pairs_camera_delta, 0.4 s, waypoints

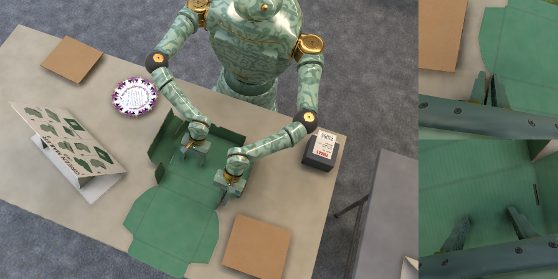R -69 89 1473, -16 69 70, -92 -36 15, 70. L 49 235 1334, -25 81 54, -92 -37 13, 12. Base. Camera 2140, 1 -41 -91

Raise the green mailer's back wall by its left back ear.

R: position x=+0 y=+4 z=+8 rotation rx=+0.8 ry=+0.7 rz=-0.4 | L: position x=+0 y=+0 z=+0 rotation rx=+0.0 ry=+0.4 rz=+0.2 grip=-8 | base forward=+0 left=+0 turn_left=+0.0
